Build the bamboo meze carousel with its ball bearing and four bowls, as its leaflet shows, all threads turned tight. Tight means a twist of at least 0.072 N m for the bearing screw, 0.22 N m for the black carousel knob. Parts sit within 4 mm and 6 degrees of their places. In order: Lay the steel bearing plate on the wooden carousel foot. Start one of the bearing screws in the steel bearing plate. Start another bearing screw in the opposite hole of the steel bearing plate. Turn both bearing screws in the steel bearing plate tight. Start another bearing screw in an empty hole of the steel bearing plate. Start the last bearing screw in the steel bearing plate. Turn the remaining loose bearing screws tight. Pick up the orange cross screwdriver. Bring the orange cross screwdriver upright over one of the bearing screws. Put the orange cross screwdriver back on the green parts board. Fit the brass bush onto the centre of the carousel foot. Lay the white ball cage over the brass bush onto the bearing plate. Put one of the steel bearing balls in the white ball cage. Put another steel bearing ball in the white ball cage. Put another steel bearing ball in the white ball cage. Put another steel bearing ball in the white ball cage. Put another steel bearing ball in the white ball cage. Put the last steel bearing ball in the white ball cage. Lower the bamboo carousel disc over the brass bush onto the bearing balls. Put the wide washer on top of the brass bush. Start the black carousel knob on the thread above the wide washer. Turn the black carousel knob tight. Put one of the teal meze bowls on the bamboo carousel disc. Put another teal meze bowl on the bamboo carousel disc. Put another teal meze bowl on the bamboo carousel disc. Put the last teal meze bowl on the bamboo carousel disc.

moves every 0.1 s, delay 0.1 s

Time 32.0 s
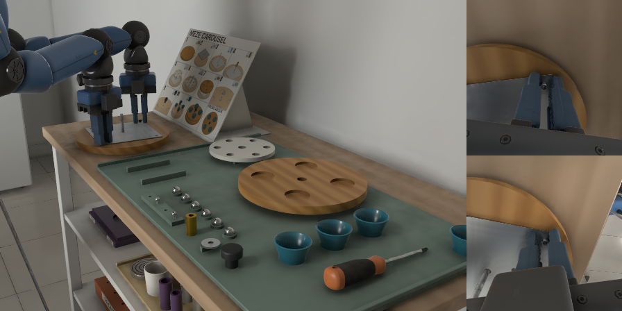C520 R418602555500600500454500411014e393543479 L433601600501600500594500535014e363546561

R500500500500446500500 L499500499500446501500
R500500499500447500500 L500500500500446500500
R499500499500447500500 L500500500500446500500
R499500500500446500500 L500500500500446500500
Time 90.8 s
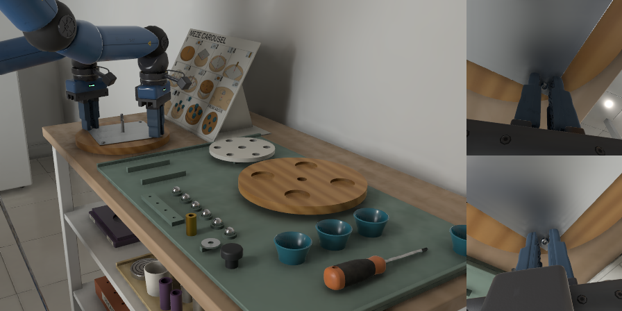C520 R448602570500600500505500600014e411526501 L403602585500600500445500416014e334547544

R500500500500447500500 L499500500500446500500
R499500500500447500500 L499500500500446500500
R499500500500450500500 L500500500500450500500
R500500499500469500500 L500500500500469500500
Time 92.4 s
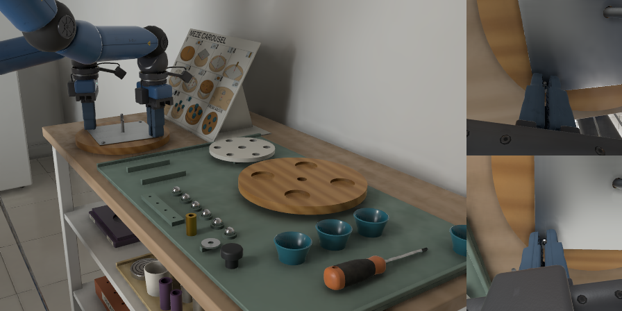C520 R448602570500600500462500592008e411526501 L402601585500600500486500401008e334547544

R500500500500553500500 L500500500500553500500
R500500500500554500500 L500500500500554500500
R500500500500554500500 L500500500500554500500
R500500500500553500500 L500500500500553500500
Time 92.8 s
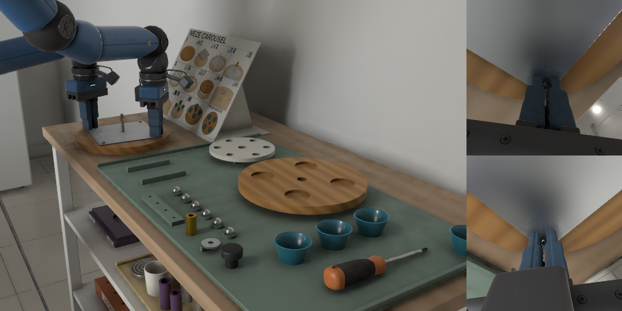C520 R448602570500600500533500594008e411526501 L402601585500600500424500435008e334547544

R500500499500554500500 L500500500499554500500
R500500499500554500500 L500500500499554500500
R500500499500554500500 L500500500500554500500
R500500499500553500500 L500500500500554500500
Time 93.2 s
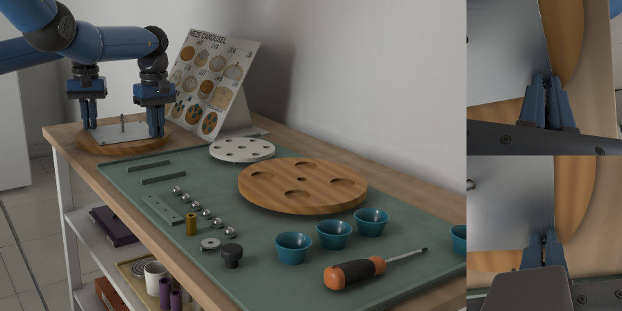C520 R448602570500600500592500539008e411527501 L403601585500600500401500513008e334547543

R500500499500553500500 L500500500500553500500
R500500499500554500500 L500500500500553500500
R500500499499554500500 L500500500500554500500
R500500499500554500500 L500500500500554500500
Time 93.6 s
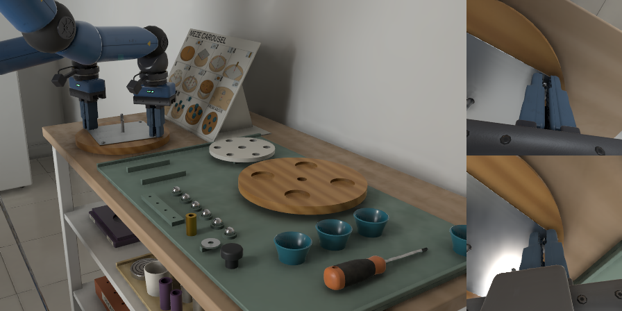C520 R448602570500600500586500449008e411527501 L403602585500600500451500587008e334547544

R500500499500554500500 L500500500500554500500
R500500499500554500500 L500500500500554500500
R500500499500554500500 L500500500500553500500
R500500499500553500500 L500500500500553499500
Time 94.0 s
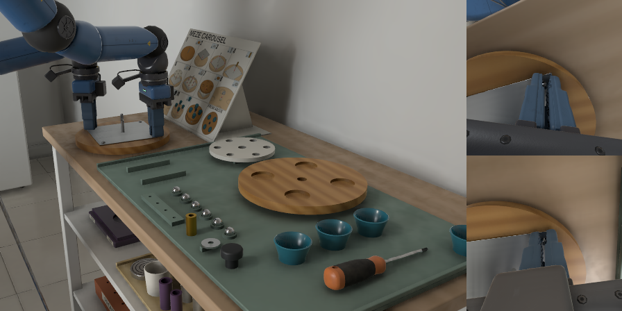C520 R448602570500600500530500405008e411527501 L403602585500600500522500598008e334547544

R499500500500553500500 L500500500500554499500
R499500500500554500500 L500500500501554500500
R500500500500554500500 L500500500501554500500
R500500500500554500500 L500500500500554500500
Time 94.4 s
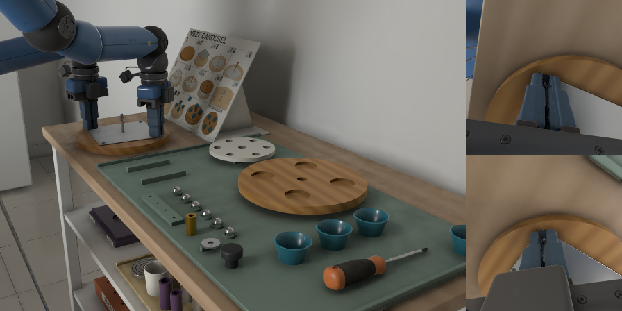C520 R448602570500600500450500413008e411526501 L403602585500600500587500549008e334547543

R500500500500554500500 L500499500500554500500
R500500500500553500500 L500499500500553500500
R500500500500554500500 L500499500500553500500
R500500500501554500500 L500499500500554500500
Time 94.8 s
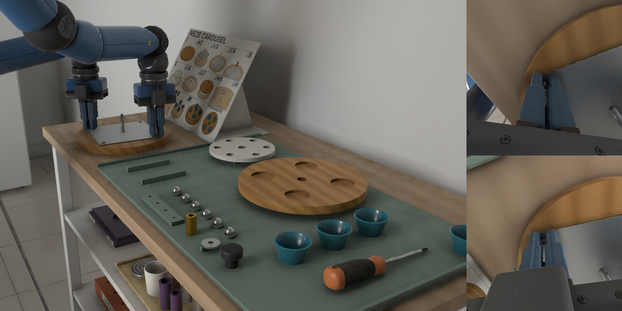C520 R448602570500600499402500479008e411526501 L403602585500600500595500469008e334547543

R500500500501550500510 L500499500500550500510
R500500500500530500506 L500499500500531500506
R500500500500510500500
hold
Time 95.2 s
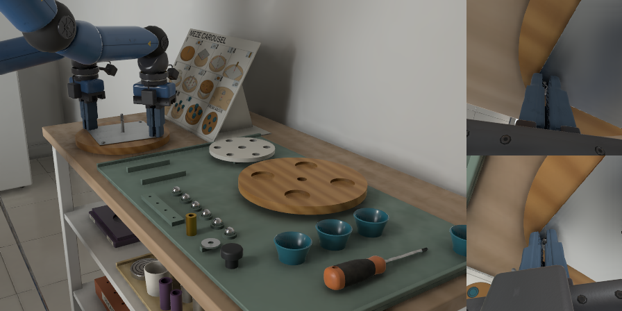C520 R448602570500600500404500527017e411527501 L402602585500600500570500428010e334547543

hold
hold
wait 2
R500500500500477500500 L500500500500477500500
R500500500500454500500 L500500500500454500500
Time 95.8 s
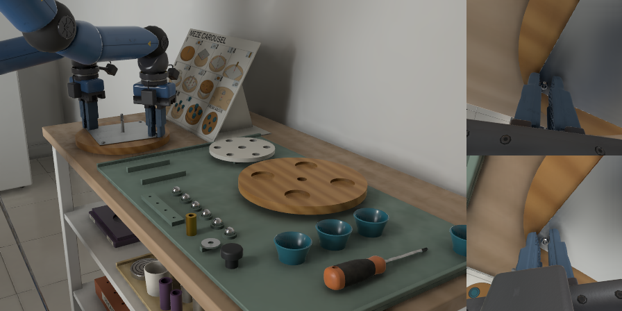C520 R448602570500600500402500521014e411527501 L403601585500600500574500432014e334547543

R500500500500447500500 L500500500500447500500
R500500500500446500500 L500500500500446500500
R500500500500446500500 L500500500500446500500
R500500500500446500500 L500500500500447500500
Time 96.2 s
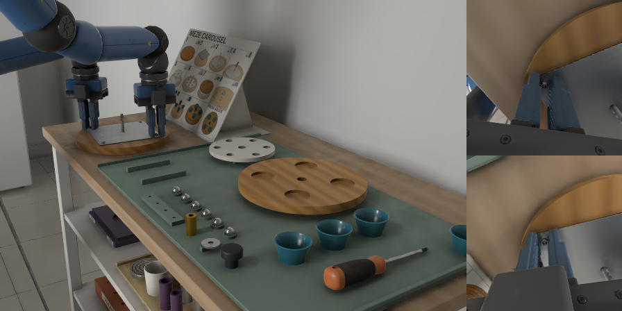C520 R448602570500600500418500443014e411527501 L403601585500600500600500508014e334547544

R499500500500446500500 L500500500500447500500
R499500500500447500500 L500500500500446500500
R500500500500447500500 L500500500500446500500
R500500500500446500500 L500499500500447500500
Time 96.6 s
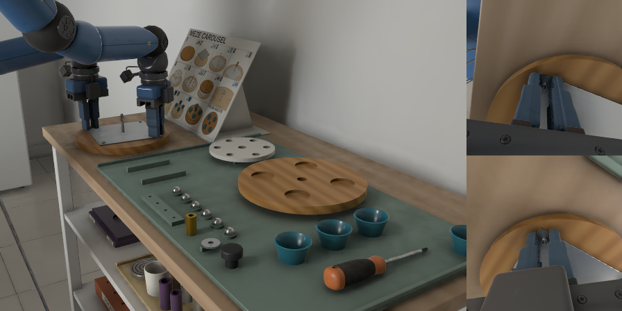C520 R448602570500600500486500401014e411527501 L403602585500600500561500579014e334547544

R500500500500446500500 L500499500500447500500
R500500500500446500500 L500500500500446500500
R501500500500446500500 L500500499500446500500
R501500500500447500500 L500500499500446500500
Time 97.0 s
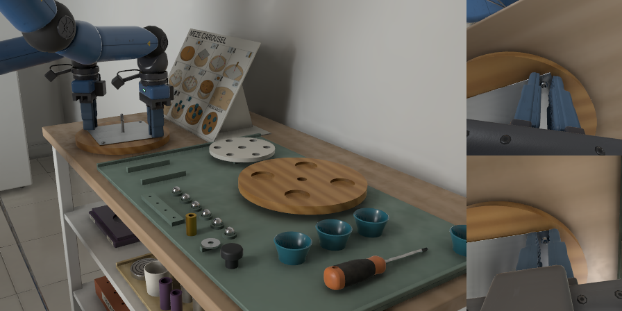C520 R448602570500600500565500424014e411527501 L403602585500600500483500599014e334547544

R500500499500447500500 L500500500500446500500
R500500500500446500500 L500500500500447500500
R500500500500446500500 L500499500500447500500
R500500500500446500500 L500500500500446500500
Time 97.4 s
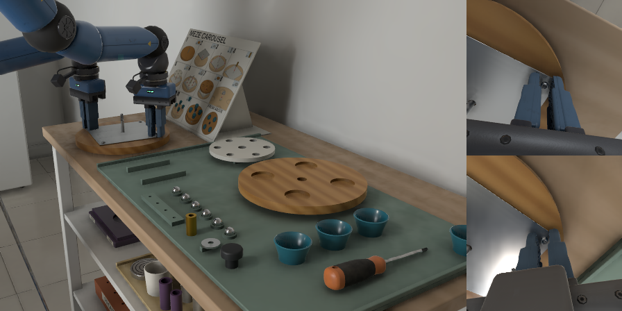C520 R448602570500600500600500496014e411526501 L403602585500600500416500554014e334547544

R500500500500446499500 L500500500500446500500
R500500501500447500500 L500500500500447500500
R499500500500447500500 L500499500500446500500
R500500499500446500500 L499500500500446500500
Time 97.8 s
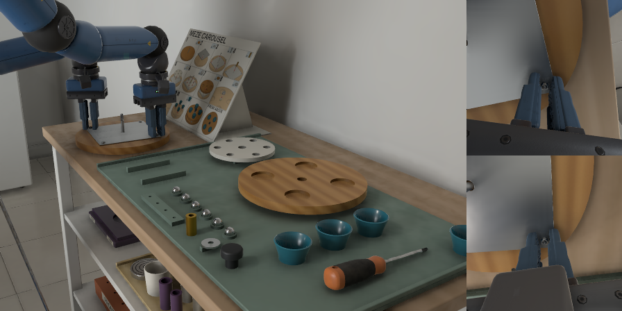C520 R448602570500600500571500571014e411526501 L403602585500600500403500474014e334547544

R500500500500446500500 L500500500500446499500
R500500500500446500500 L500500500500446500500
R499500500500446500500 L500499500500447500500
R499500500500446500500 L500499500500447500500
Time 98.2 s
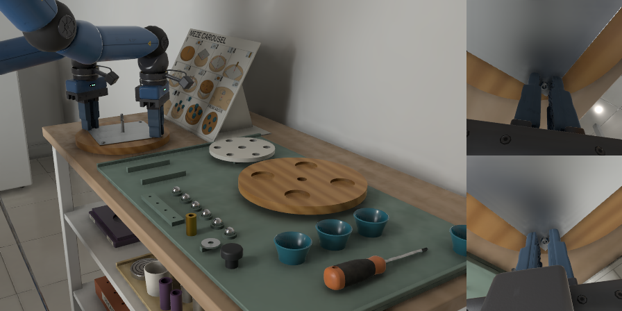C520 R448602570500600500494500600014e411526501 L403602585500600500454500411014e334547544

R500500500500447500500 L500500500500446500500
R500500500500451500500 L500500500500450500500
R500500500500469500500 L500500499500470500500
L500500500500490500500
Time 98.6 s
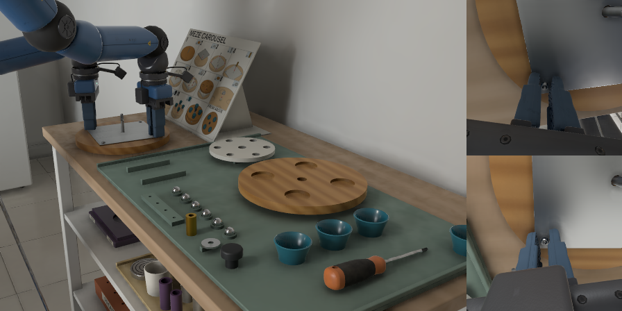C520 R448602570500600500428500569014e411526501 L403601585500600500528500404014e334547543

hold
R500500499500500500486 L500499500500500500486
hold
hold
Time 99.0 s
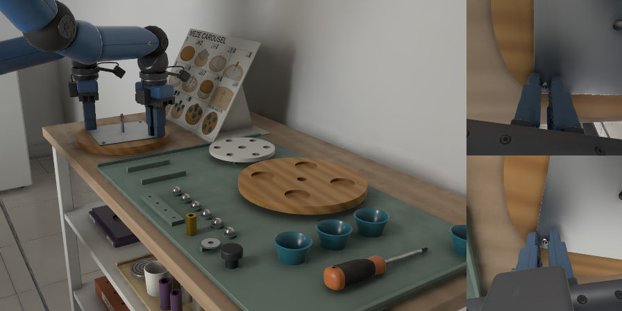C520 R448602570500600500425500566014e411527501 L403601585500600500532500405013e334547544

L499500500
R500500500
hold
R500500500500504500500 L499500500501504500500
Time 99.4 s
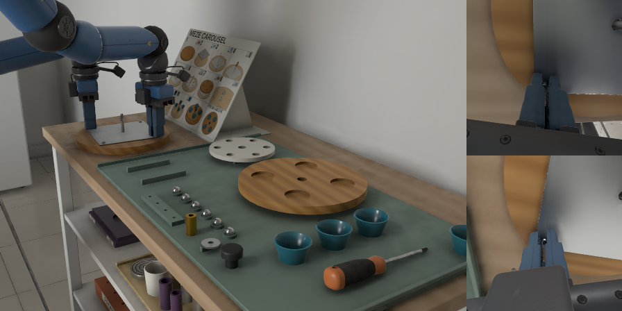C520 R448602570500600500425500566008e411526501 L403601585500600500531500405008e334547543

R500500500500523500500 L499500500500523500500
R500500500500543500500 L499500500500544501500
R500500500500552500500 L499500500500552501500
R500500500500554500500 L499500500500554500500
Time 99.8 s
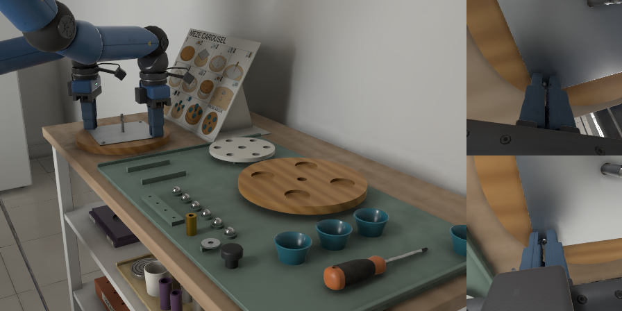C520 R448602570500600500471500596008e411526501 L403601585500600500477500403008e334547544

R500500500500554500500 L499500500500554500500
R500500500500554500500 L499500500500554500500
R500500500500554500500 L499500500500555500500
R500500500500553500500 L500500500500554500500
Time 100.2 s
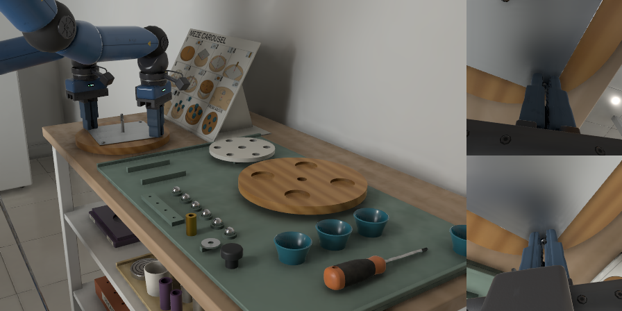C520 R448602570500600500552500585008e411527501 L403601585500600500412500452008e334547543

R500500500500553500500 L500500500500554500500
R500500500500554500500 L500500501500554500500
R500500500500554500500 L500500501500554500500
R500500500500554500500 L500500501501554500500
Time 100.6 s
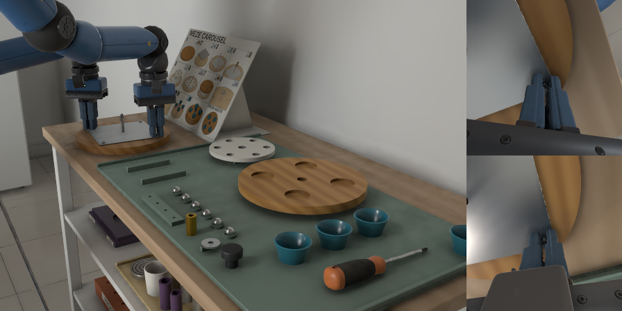C520 R448602570500600500598500519008e411527501 L402601585500600499406500533008e334547543

R500500500500554500500 L500500501501553500500
R500500500500554500500 L500500500500553500500
R500500500500553500500 L500500500500554500500
R500500500500553500500 L500500500500554500500
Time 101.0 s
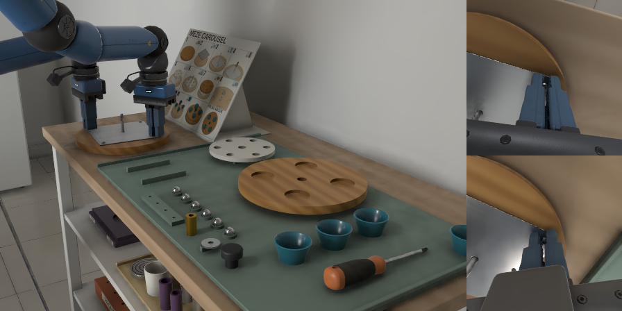C520 R448602570500600500580500441008e411526501 L402601585500600500461500592008e334547543

R500500500500554500500 L500500500500553500500
R500500500500554500500 L500500500500554500500
R500500500500554500500 L500500500500554500500
R500500500500554500500 L501500500500554500500
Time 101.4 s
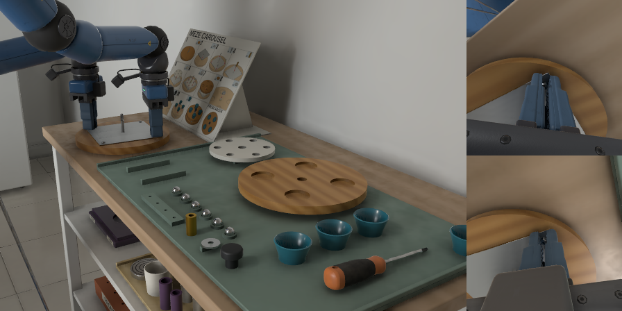C520 R448602570500600500510500401008e411526501 L402602585500600500541500591008e334547543

R500500500500554500500 L500500500500554500500
R500500500500553500500 L500500500500553500500
R500500500500553500500 L500500500500553500500
R500500500500554500500 L500500499500554500500
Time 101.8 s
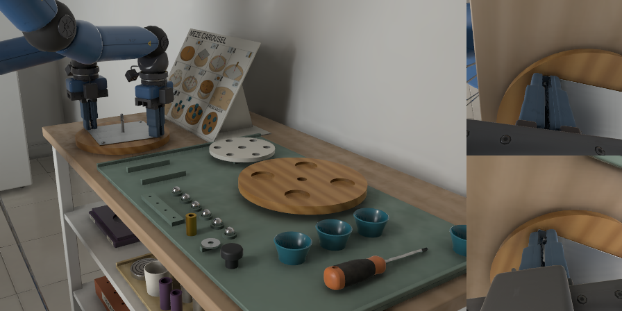C520 R448602570500600500433500425008e411526501 L402602585500600500595500531008e334547544

R500500500500554500500 L500500499500554500500
R500500500500554500500 L500500499500554500500
R500500500500554500500 L500500499499554500500
R500500500500550500510 L500499499499550500510
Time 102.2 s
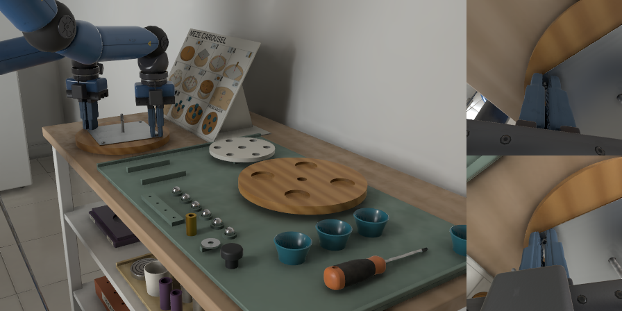C520 R448602570500600500400500509008e411526501 L403602585500600500581500442008e334547544

R500500500500530500506 L500499499500530500506
R500500500500510500500 L500499499500510500500
hold
L500500500
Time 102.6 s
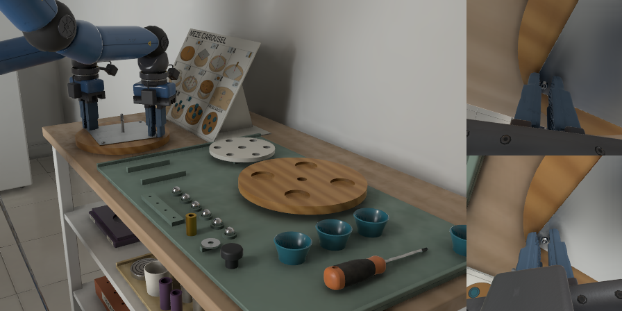C520 R448602570500600500404500527014e411526501 L403601585500600500569500428014e334547544

hold
hold
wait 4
R500500500500496500500 L500499500500496500500
R500500500500478500500 L500499500500478500500
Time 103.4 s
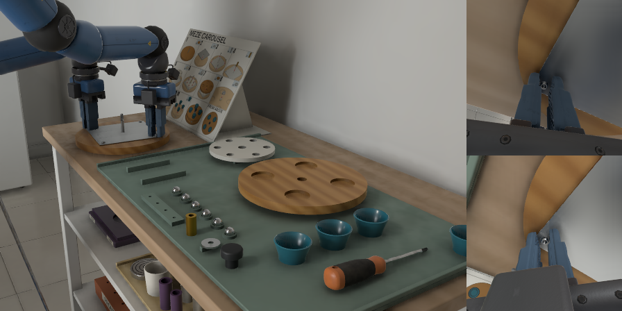C520 R448602570500600500403500524014e411526501 L403601585500600500571500430014e334547544

R500500500500459500500 L500500500500459500500
R500500500500451500500 L500500500500451500500
R500500500500450500500 L500500500500450500500
R500500500500450500500 L500500500500450500500
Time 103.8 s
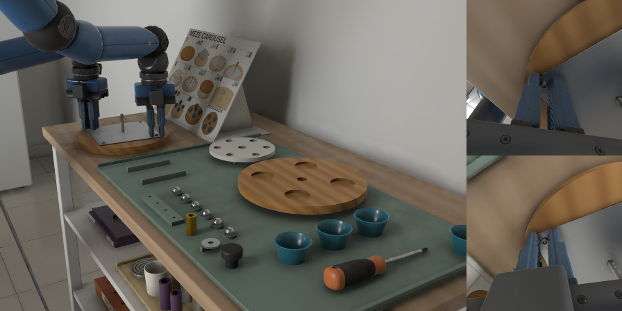C520 R448602570500600500410500456014e411526501 L403601585500600500600500492014e334547544

R500500500500450500500 L499500500500450500500
R500500500500449500500 L499500500500449500500
R500500500500449500500 L500500500500449500500
R500500500500450500500 L500500500500450500500
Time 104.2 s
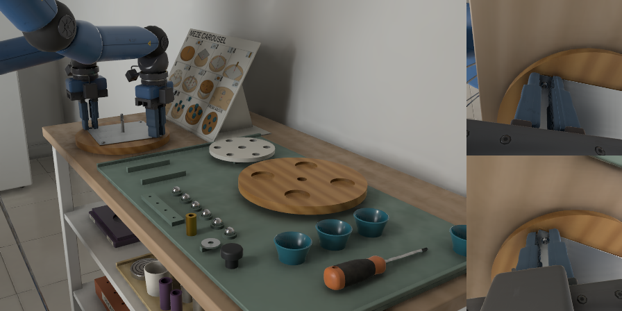C520 R448602570500600500467500405014e411526501 L402602585500600500576500565014e334547543

R500500500500450500500 L500499500500450500500
R500500499500450500500 L500499500500450500500
R500500499500450500500 L500500500500450500500
R500500500500450500500 L500500499500450500500
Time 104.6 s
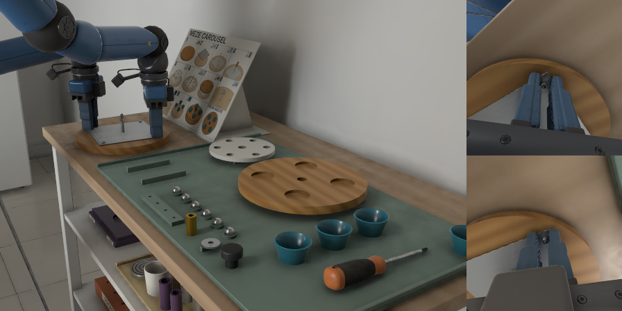C520 R448602570500600500543500410014e411527501 L402601585500600500508500600014e334547543

R500500500500449500500 L500500499500450500500
R500500500500449500500 L500500500500449500500
R500500500500453500500 L500500500500453500500
R500500500500471500500 L500500500500471500500
